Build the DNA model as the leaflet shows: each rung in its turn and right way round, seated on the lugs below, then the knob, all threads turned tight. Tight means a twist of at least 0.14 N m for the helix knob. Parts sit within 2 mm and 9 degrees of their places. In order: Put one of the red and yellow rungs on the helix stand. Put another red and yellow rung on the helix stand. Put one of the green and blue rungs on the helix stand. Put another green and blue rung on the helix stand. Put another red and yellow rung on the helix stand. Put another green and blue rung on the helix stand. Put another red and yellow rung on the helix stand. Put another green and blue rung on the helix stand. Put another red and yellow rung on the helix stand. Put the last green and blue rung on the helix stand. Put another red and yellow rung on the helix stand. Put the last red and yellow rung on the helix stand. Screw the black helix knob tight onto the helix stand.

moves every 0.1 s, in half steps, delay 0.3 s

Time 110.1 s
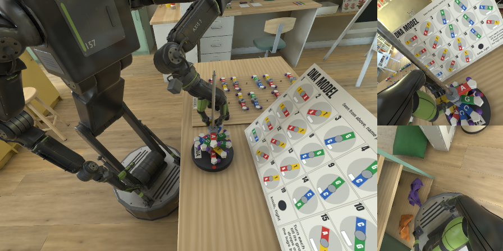C545 R419689354554547570513577437096t515488623i521606624m504606625r487607622l472604602e346587350 L510595345500599488400500501011t514466624i523440625m506440625r490457556l478459551e520518412

L496500502500488500500
L499498502500492500500
L502498501500502500500
L503498503500510500500e502490507
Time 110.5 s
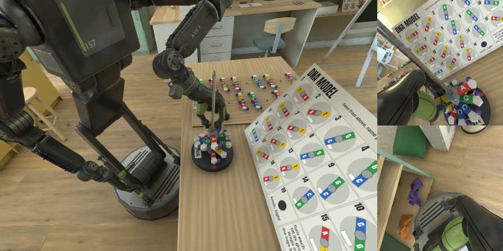C545 R419689354554547570513577437096t515488623i521606624m504606625r487607622l472604602e346587350 L509597345501599488400501495010t514466624i523440625m506440625r490457556l478459551e520521411

L502498504500510500500
L500498503
hold
hold
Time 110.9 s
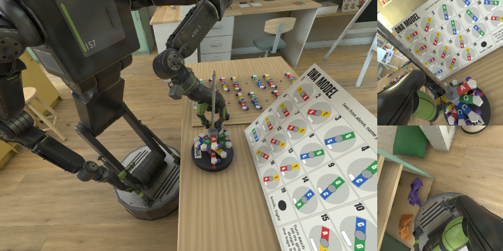C545 R419689354554548570513577437096t515488623i521606624m504606625r487607622l472604602e346587350 L510596345501599488400501497010t514466624i523440625m506440625r490457556l478459551e520520411

Lt501490497i499506498m500505498
Lt500499500i500501500m500501500
Lt500502500i500498500m500498500
Lt500502500i500497500m500497500
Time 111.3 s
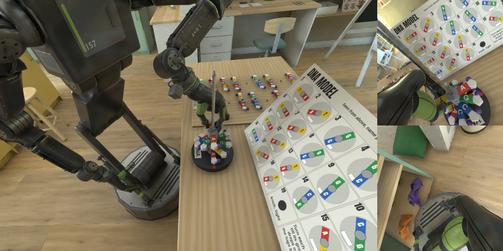C545 R419689354554547570513577437096t515488623i521606624m504606625r487607622l472604602e346587350 L510596345501599488400501498011t514466624i523440625m506440625r490457556l478459551e520520411

hold
hold
L500490503t500506500i500494500m500495500r500501502l500501502
L500470506t501506500i500494500m500495500r500502506l501502505
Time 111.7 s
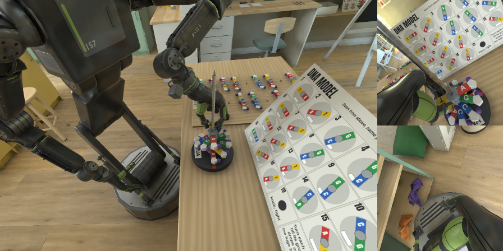C545 R419689354554547570513577437096t515488623i521606624m504606625r487607622l472604602e346587350 L510596345501599488400501498016t514469624i523438625m506437625r490457556l478459551e520520411

L499458513500504500500t501505500r500501504l500501504
L500460518500516500500m501498500r501503504
L500466524500526500500r501502504l500500502
L501470530500534500500e514466554
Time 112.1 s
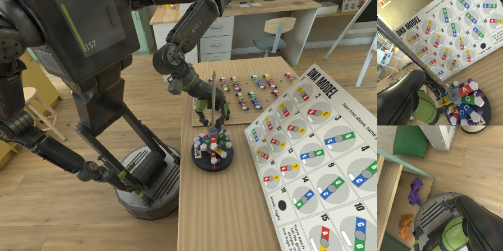C545 R419689354554547570513577437096t515488623i521606624m504606625r487607622l472604602e346587350 L510593346501599488400501498026t514474624i523432625m506432625r490459560l478460554e520519412

L501474535500538500500r500500502e514468566
L503474540500538500500r499499502l501501503e514472576
L506478542500538500500e510478580
L507482541500538500500e505480582
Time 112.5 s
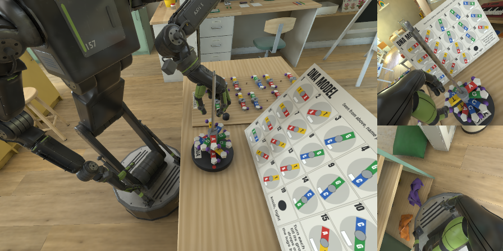C545 R419689354554547570513577437096t515488623i521606624m504606625r487607622l472604602e346587350 L510586351499599489402501519028t515475624i523431625m507431625r491461564l478460557e523512421

L507486538500538500500
L508488536500538500500
L511492536501538498500
L511492536501538498500
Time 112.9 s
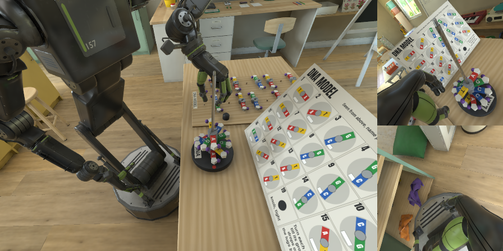C545 R419689354554548570513577437096t515488623i521606624m504606625r487607622l472604602e346587350 L511582359495599489411501546029t515475624i523431625m507431625r490460566l479461559e525507437

L511492539500538500500
L514492539500538500500
L513494540500538500500e477486565
L511496539502538501500e479496564
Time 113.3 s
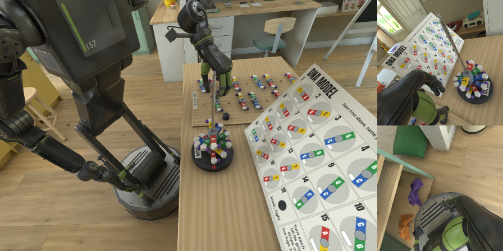C545 R419689354554548570513577437096t515488623i521606624m504606625r487607622l472604602e346587350 L513580367493599491428501569029t515475624i523431625m507431625r490460566l479461559e524506454

L512496537503538500500e480514565
L514498539501538498500e479524564
L513500540500540500500e478516552
L513500540500540500500e479516545
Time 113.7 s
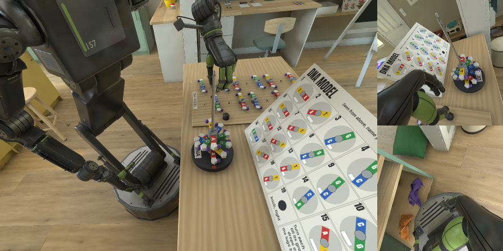C545 R419689354554547570513577437096t515488623i521606624m504606625r487607622l472604602e346587350 L515579376491599494450501587029t515475624i523431625m507431625r490460566l479461559e520505469

L512502537501538498500e483522538
L511506539501538498500
L511508539501540498500
L511510536500540500500
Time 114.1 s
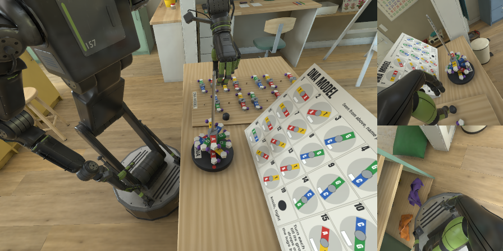C545 R419689354554548570513577437096t515488623i521606624m504606625r487607622l472604602e346587350 L518579384490599496476501597029t515475624i523431625m507431625r490460566l479461559e516509481

L511512536502540501500
L509514535501540498500
L511514533501540498500
L511516533501540498500
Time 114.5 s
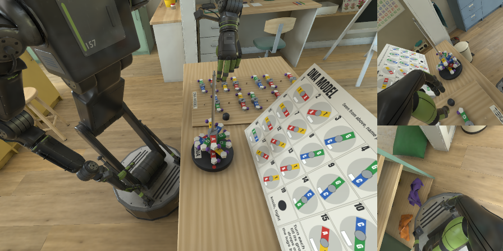C545 R419689354554548570513577437096t515488623i521606624m504606625r487607622l472604602e346587350 L521581393489599500505501600029t515475624i523431625m507431625r490460566l479461559e513514487

L511518533500538500500
L509520535500538500500
L509522535501540498500
L511522533501540498500
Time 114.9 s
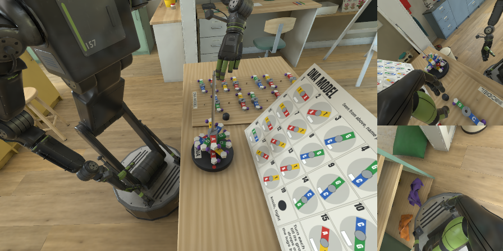C545 R419689354554548570513577437096t515488623i521606624m504606625r487607622l472604602e346587350 L523585401490599503534501594029t515475624i523431625m507431625r490460566l479461559e513517488

L509524532500538500500e510502482
L509524532500538500500
L509524532501538498500
L508524533501538498500
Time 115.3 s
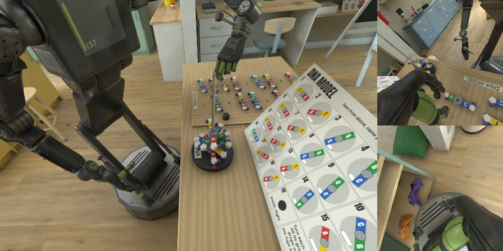C545 R419689354554548570513577437096t515488623i521606624m504606625r487607622l472604602e346587350 L526590408492600505559501581029t515475624i523431625m507431625r490460566l479461559e514520486

L509524532501538498500
L509522529501538498500
L508522528501538498500
L506520527501538498500
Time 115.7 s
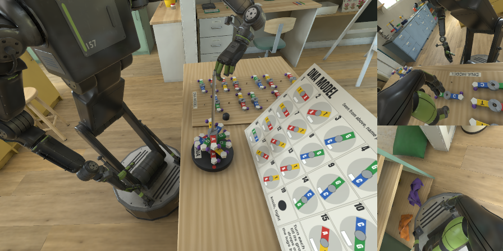C545 R419689354554548570513577437096t515488623i521606624m504606625r487607622l472604602e346587350 L528595416494600507579501561029t515475624i523431625m507431625r490460566l479461559e516521483

L508522528502538501500
L509528535502540501500e510504479
L511534539501538498500
L510534538501536498500
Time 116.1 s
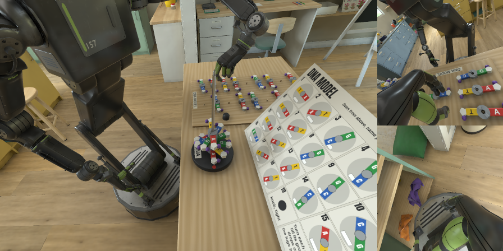C545 R419689354554548570513577437096t515488623i521606624m504606625r487607622l472604602e346587350 L530600422497600508593500536029t515475624i523431625m507431625r490460566l479461559e518523479

L506528532501532498500
L506520524500526500500
L502512513500516500500
hold
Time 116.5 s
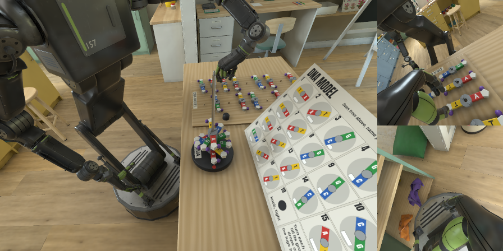C545 R419689354554548570513577437096t515488623i521606624m504606625r487607622l472604602e346587350 L533608430499600509600501509029t515475624i523431625m507431625r490460566l479461560e519525476

hold
hold
hold
hold
L500498497
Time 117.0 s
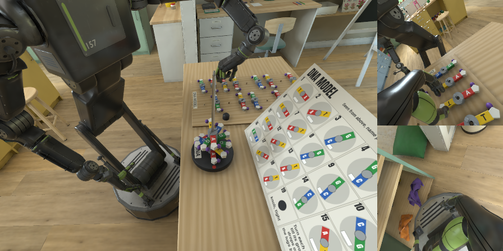C545 R419689354554548570513577437096t515488623i521606624m504606625r487607622l472604602e346587350 L534610433500600509600500499029t515475624i523431625m507431625r490460566l479461560e520526475

L498498496
hold
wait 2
L499516502
L500532503501502498500
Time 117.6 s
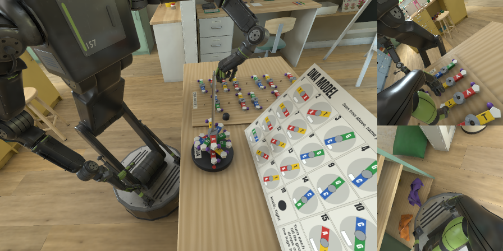C545 R419689354554548570513577437096t515488623i521606624m504606625r487607622l472604602e346587350 L533610432500600509600500499029t515475624i523431625m507431625r490460566l479461560e520526475

L499536502
L500530500
L500524500
L498520499e502504491
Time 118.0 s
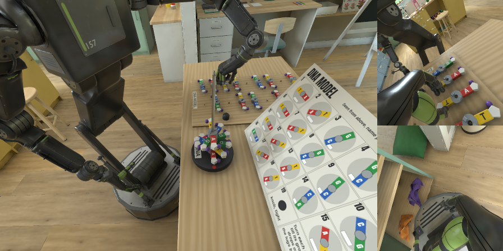C545 R419689354554548570513577437096t515488623i521606624m504606625r487607622l472604602e346587350 L534615433500600509600500498029t515475624i523431625m507431625r490460566l479461560e520528474

L498512499
hold
Lm500500501
Lt500495500i500506500m500505501
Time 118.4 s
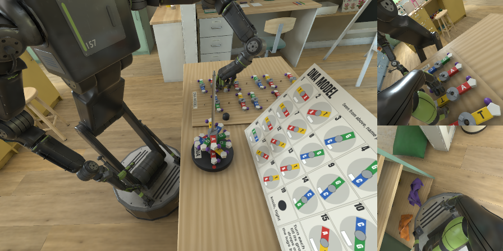C545 R419689354554548570513577437096t515488623i521606624m504606625r487607622l472604602e346587350 L534620433500600509600500498029t515475624i523431625m507431625r490460566l479461560e521530471

Lt500489500i500512500m500511500
Lm500511500
Lt501496499i500502499m499503499
Lt502489496i499504498m499503498r500500497l500499498
Lt502481493i498507497m499507496l501500497
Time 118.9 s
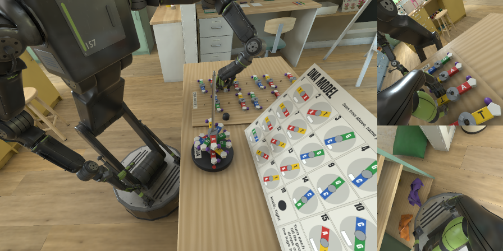C545 R419689354554548570513577437096t515488623i521606624m504606625r487607622l472604602e346587350 L534620433500600509600500498014t515468624i524439626m507439625r490460566l479461560e521530471

L498496499t502482493i498509496r500500497l501500497
L498482499t502482494i499511496m500509496r500500497l501499498
L498462499r500500497l501500498
L497438492500498500500r500500497l500500498
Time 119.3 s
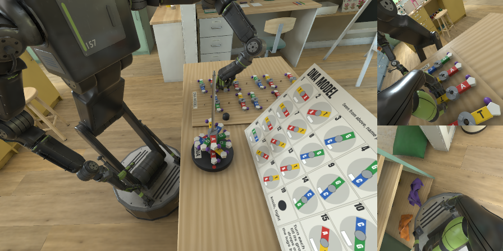C545 R419689354554548570513577437096t515488623i521606624m504606625r487607622l472604602e346587350 L534620433500600509600500498011t515466623i523439625m506439625r490460563l479461557e521530471

L494422479500496500500i498510497r500500497l500500498
L490418454500490500500e503466500
L486420434500484500500r500499498l500499498e508466488
L483424422500482500500e510472477
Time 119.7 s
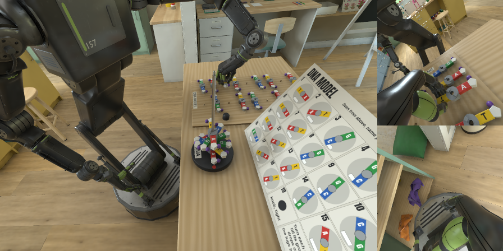C545 R419689354554548570513577437096t515488623i521606624m504606625r487607622l472604602e346587350 L533611432500600509600500499011t515466623i524440625m507440625r490460560l479460554e520527474

L483428419499480502500e511476472
L483428419499480502500r500499499l500499499
L482428420500480500500
L482428420500482500500
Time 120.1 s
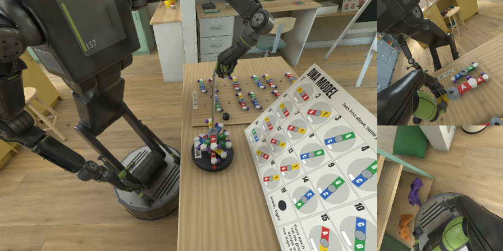C545 R419689354554548570513577437096t515488623i521606624m504606625r487607622l472604602e346587350 L530594418500600509599499510011t515466623i524440625m507440625r490460558l478459552e521521472

L482428420499482502500t501482494r500499499
L482428420499482502500e508468457
L482428420500484500500e507462453
L482428420500486500500r499499499e505464449
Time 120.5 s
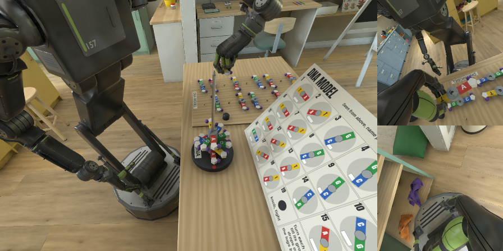C545 R419689354554548570513577437096t515488623i521606624m504606625r487607622l472604602e346587350 L526577399498600509597500526011t515466624i524440625m507440625r490459557l478459551e524514463

L483428419498486499500
L482428420498488499500
L483426422499488502500
L482428420499488502500e495466439
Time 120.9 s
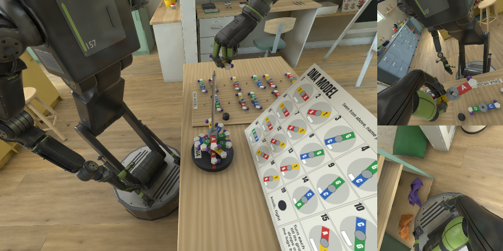C545 R419689354554548570513577437096t515488623i521606624m504606625r487607622l472604602e346587350 L523564384497600509593500536011t514466624i524440625m507440625r490458556l478459551e525508455

L480432419500486500500e490462435
L480442413498486499500
L480452411498486499500e491494425
L480466411500488500500e486498422
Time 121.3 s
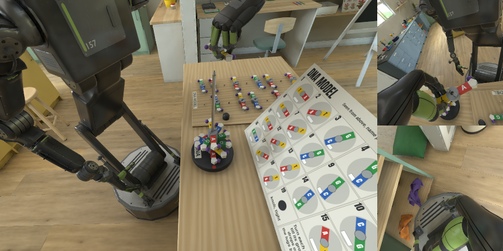C545 R419689354554548570513577437096t515488623i521606624m504606625r487607622l472604602e346587350 L519549366496600508590500544011t514466624i524440625m507440625r490457556l478458551e524502442

L482482415500488500500
L482492418498488499500
L482500420498490499500e481518428
L484504433500492500500
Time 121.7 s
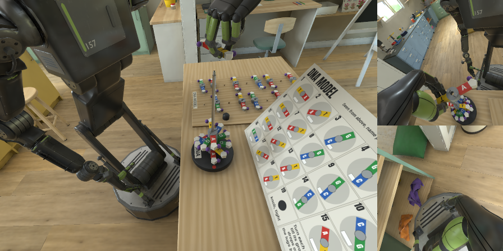C545 R419689354554548570513577437096t515488623i521606624m504606625r487607622l472604602e346587350 L515540347495600508585500553011t514466624i524440625m507440625r490457556l478458551e521498426

L487506451500494500500
L494502476498496499500
L498498496
hold
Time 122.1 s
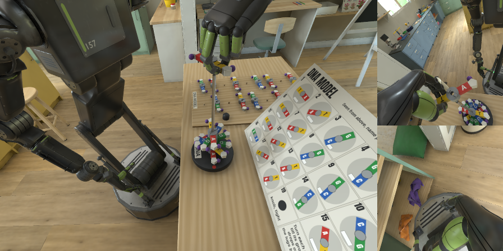C545 R419689354554547570513577437096t515488623i521606624m504606625r487607622l472604602e346587350 L511540330495600508581499559011t514466624i524440625m507440625r490457556l478458551e516501408

hold
hold
hold
L499498504
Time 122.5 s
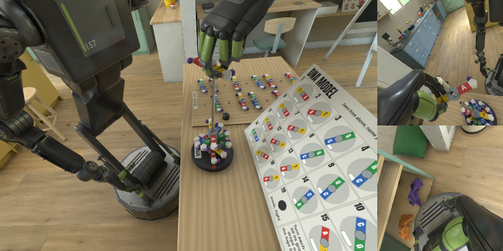C545 R419689354554547570513577437096t515488623i521606624m504606625r487607622l472604602e346587350 L511540329495600508580499560011t514466624i524440625m507440625r490457556l478458551e515501408

hold
hold
L499498504
Lt503482493
hold
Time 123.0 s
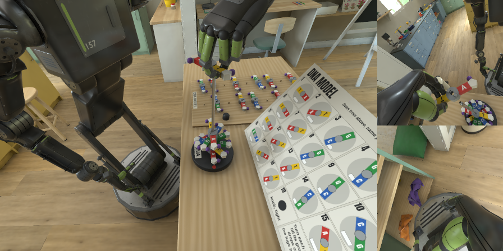C545 R419689354554547570513577437096t515488623i521606624m504606625r487607622l472604602e346587350 L511541329495600508580499560011t514466624i524440625m507440625r490457556l478458551e516501408

L500498503
L503500505
L505500510500498500500
L505500510
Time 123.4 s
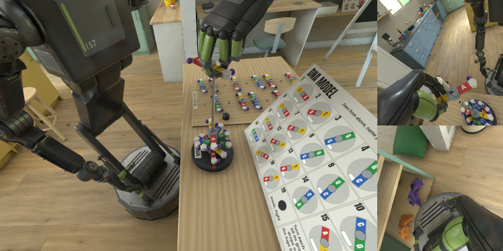C545 R419689354554547570513577437096t515488623i521606624m504606625r487607622l472604602e346587350 L511541329495600508580499560010t515465623i524440625m507440625r490457556l478458551e516501408

L505500510500498500500
L506500508500498500500
L506500508500496500500
L503500508
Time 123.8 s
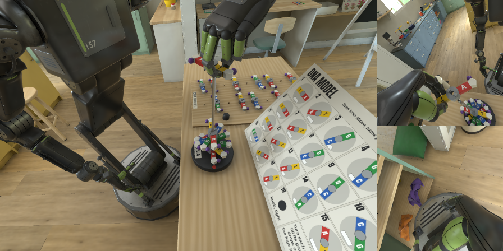C545 R419689354554547570513577437096t515488623i521606624m504606625r487607622l472604602e346587350 L512541330495600508580499560010t515465623i524440625m507440625r490457556l478458551e516501409

L503502508
L505504507
L505508507
L503508505
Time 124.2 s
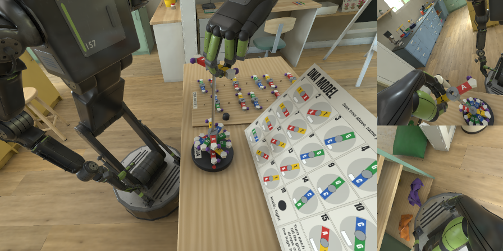C545 R419689354554547570513577437096t515488623i521606624m504606625r487607622l472604602e346587350 L513542331495600508579499562010t515465623i524440625m507440625r490457556l478458551e517502411

L500508503
L499508502
L499506502
L499504502
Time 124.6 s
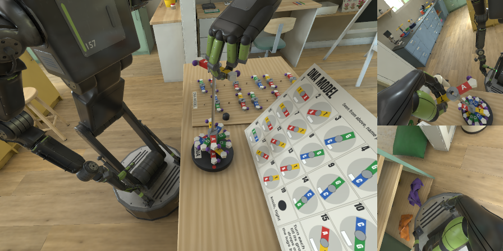C545 R419689354554547570513577437096t515488623i521606624m504606625r487607622l472604602e346587350 L514544332495600508579499562010t515465623i524440625m507440625r490457556l478458551e518503412

L499504502
L500502500
L499502502
hold
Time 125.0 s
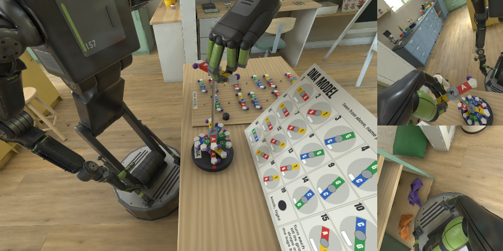C545 R419689354554547570513577437096t515488623i521606624m504606625r487607622l472604602e346587350 L514545332495600508579499562010t515465623i524440625m507440625r490457556l478458551e518504412

L496500505
L496500505
L495502503
L497502500
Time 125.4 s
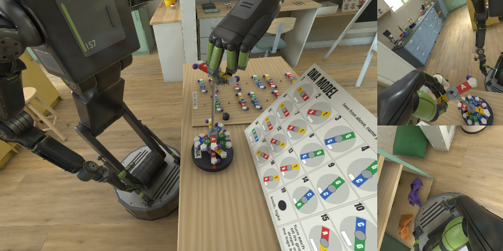C545 R419689354554547570513577437096t515488623i521606624m504606625r487607622l472604602e346587350 L514546332495600508579499562010t515465623i524440625m507440625r490457556l478458551e518504412

L500502500
L503500503
L505500507
L505502507
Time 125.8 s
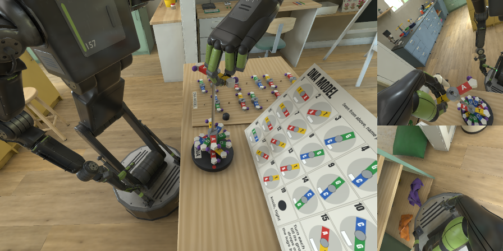C545 R419689354554547570513577437096t515488623i521606624m504606625r487607622l472604602e346587350 L514547332495600508579499562011t515466623i524440625m507440625r490457556l478458551e518505412

hold
L497500500
L494500498
L493502499e498494496
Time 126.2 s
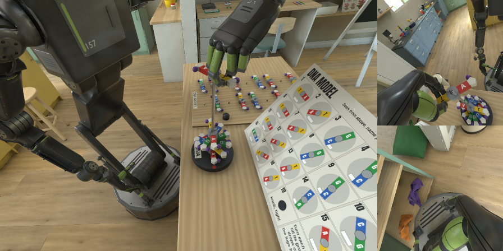C545 R419689354554547570513577437096t515488623i521606624m504606625r487607622l472604602e346587350 L515548332495600508579499562011t516465623i524440625m507440624r490457556l478458551e519505412

L496502502
L500500503
L502500504
L500500503
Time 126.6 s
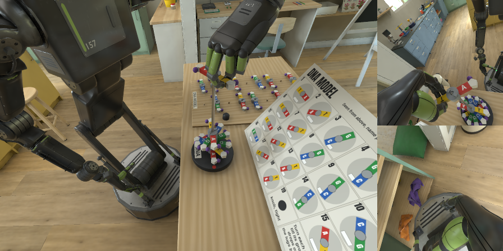C545 R419689354554548570513577437096t515488623i521606624m504606625r487607622l472604602e346587350 L514548332495600508579499562011t515466623i524440625m507440625r490457556l478458551e518505412

hold
hold
hold
L500526503
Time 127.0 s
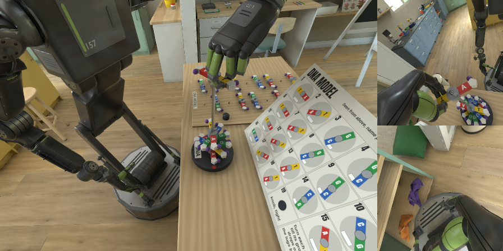C545 R419689354554547570513577437096t515488623i521606624m504606625r487607622l472604602e346587350 L514549332495600508579499562011t515466623i524440625m507440625r490457556l478458551e519505412

L500556503500502500500t501482494m499508497
L500580503499504502500
L499586502499504502500e506546500
L499590502e503540497
L499590502500504500500
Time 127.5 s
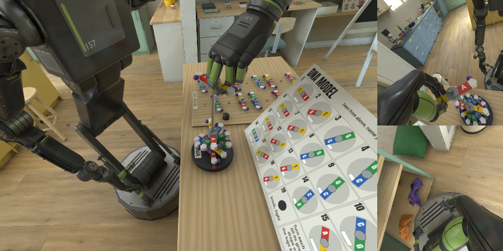C545 R419689354554547570513577437096t515488623i521606624m504606625r487607622l472604602e346587350 L514555332495600508579499561011t515466623i524440625m507440625r490457556l478458551e519508412

L499590502499504502500
L499586502499504502500
L500570503
L500550503498502499500e495524496
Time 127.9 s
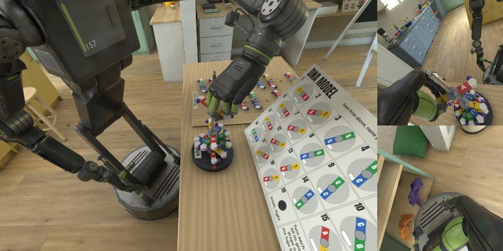C545 R419689354554548570513577437096t515488623i521606624m504606625r487607622l472604602e346587350 L514574332494600508581500559011t514466624i524440625m506439625r490457556l478458551e520518411

L500530503498500499500e498510496
L500514503498496499500
L502506504500490500500
L503502505500488500500
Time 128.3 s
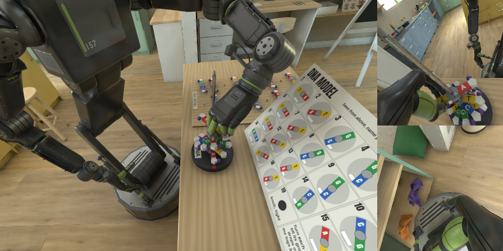C545 R419689354554547570513577437096t515488623i521606624m504606625r487607622l472604602e346587350 L514590332493600507582501558011t514465624i524440625m506439625r490457556l478458551e519528410

L503502505500488500500
L502500504500492500500
L499498502500502500500
L497498500500510500500
